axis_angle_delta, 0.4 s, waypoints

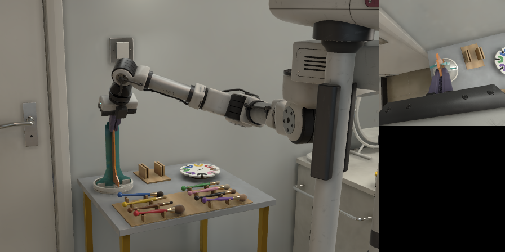R 932 7 1013, 49 -19 -85, -36 -93 0, 3. Camera -276 965 1377, 66 -72 -23, -74 -68 1

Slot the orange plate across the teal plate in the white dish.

position: 0.0 0.0 -0.8; rotation: 0.24 -0.09 0.97 0.5; gripper: 0.0
